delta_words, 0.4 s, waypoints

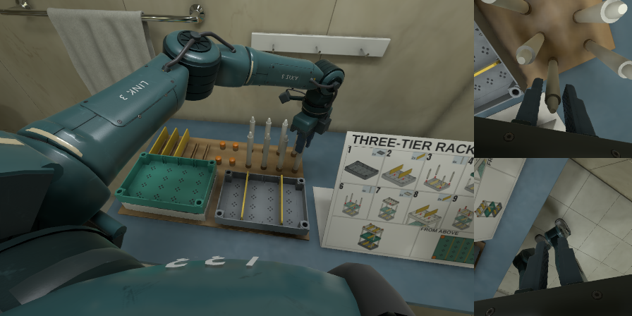R 390 299 51, 0 100 1, 58 1 -81, 14. L 195 425 447, 0 100 0, 74 0 67, 26. Base. Head 29 47. Camera 553, 0 73 68, 100 0 0

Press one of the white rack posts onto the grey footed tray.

L down 7 tipaway 0 B500500500 E500500
